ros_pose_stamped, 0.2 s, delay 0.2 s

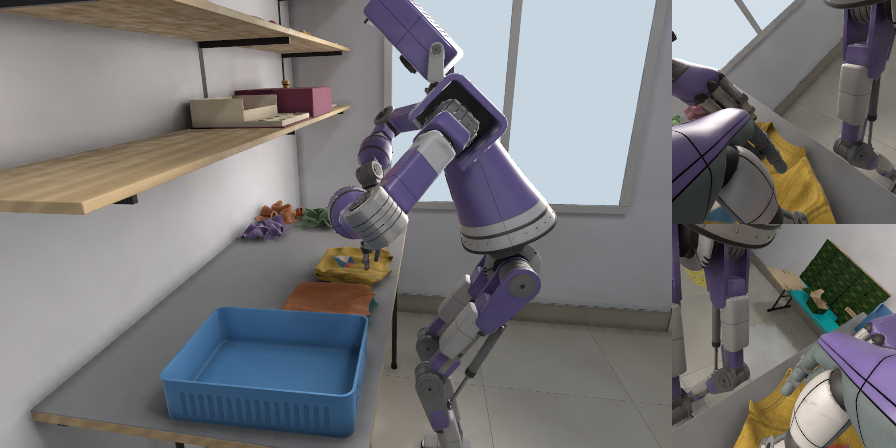R 235 -101 74, 0 0 -100, -41 91 0, 30, tips 15 15 125, 15 77 126, 6 44 74, -10 40 66. L 252 73 70, 0 -1 -100, 33 94 -1, 28, tips 15 -16 124, 15 -74 125, 6 -44 73, -10 -41 65. Base. Camera 112 1211 569, 20 -93 -32, -98 -20 -3
right_pose: {position: {x: 0.2345, y: -0.1010, z: 0.0744}, orientation: {x: 0.211, y: -0.978, z: -0.001, w: 0.000}}
right_gripper: {position: 0.0302}
right_thumb: {thumb_x: 0.0151, thumb_y: 0.0149, thumb_z: 0.1246}
right_index: {index_x: 0.0153, index_y: 0.0766, index_z: 0.1257}
right_middle: {middle_x: 0.0060, middle_y: 0.0437, middle_z: 0.0743}
right_ring: {ring_x: -0.0101, ring_y: 0.0402, ring_z: 0.0660}
left_pose: {position: {x: 0.2518, y: 0.0731, z: 0.0705}, orientation: {x: 0.169, y: 0.986, z: -0.004, w: 0.000}}
left_gripper: {position: 0.0284}
left_thumb: {thumb_x: 0.0151, thumb_y: -0.0157, thumb_z: 0.1242}
left_index: {index_x: 0.0153, index_y: -0.0744, index_z: 0.1251}
left_middle: {middle_x: 0.0062, middle_y: -0.0437, middle_z: 0.0732}
left_ring: {ring_x: -0.0099, ring_y: -0.0405, ring_z: 0.0653}
base: {forward: 0.0000, left: 0.0000, turn_left: 0.000}

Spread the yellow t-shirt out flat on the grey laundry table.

right_pose: {position: {x: 0.2250, y: -0.1003, z: 0.0577}, orientation: {x: 0.214, y: -0.977, z: 0.000, w: 0.000}}
right_gripper: {position: 0.0216}
right_thumb: {thumb_x: 0.0153, thumb_y: 0.0223, thumb_z: 0.1235}
right_index: {index_x: 0.0155, index_y: 0.0693, index_z: 0.1246}
right_middle: {middle_x: 0.0070, middle_y: 0.0436, middle_z: 0.0743}
right_ring: {ring_x: -0.0091, ring_y: 0.0402, ring_z: 0.0656}
left_pose: {position: {x: 0.2448, y: 0.0739, z: 0.0563}, orientation: {x: 0.169, y: 0.986, z: -0.003, w: -0.001}}
left_gripper: {position: 0.0290}
left_thumb: {thumb_x: 0.0150, thumb_y: -0.0170, thumb_z: 0.1244}
left_index: {index_x: 0.0153, index_y: -0.0774, index_z: 0.1251}
left_middle: {middle_x: 0.0062, middle_y: -0.0437, middle_z: 0.0742}
left_ring: {ring_x: -0.0099, ring_y: -0.0405, ring_z: 0.0663}
base: {forward: -0.0001, left: 0.0001, turn_left: 0.000}
